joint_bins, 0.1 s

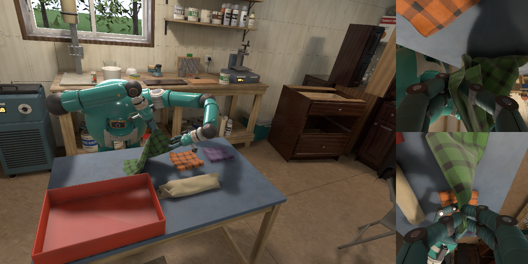R joints 135 39 -67 88 110 -78 -99, 472 125 192, -1 43 -90, -100 -3 -1, 0, tips 0 -7 143, 12 8 145, -12 8 145. L joints 118 78 -89 82 -23 93 -12, 474 192 105, -51 -66 -55, 79 -61 0, 0, tips 0 5 142, 12 -8 145, -12 -8 145. Torso joints 320. Base. Camera 1376 -113 689, -79 40 -46, 40 91 11

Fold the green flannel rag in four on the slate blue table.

128 133 128 133 130 132 127 0 128 128 128 128 128 128 128 128 128 133 133 128 137 124 121 137 0 128 128 128 128 128 128 128 128 128 129 128 128 128
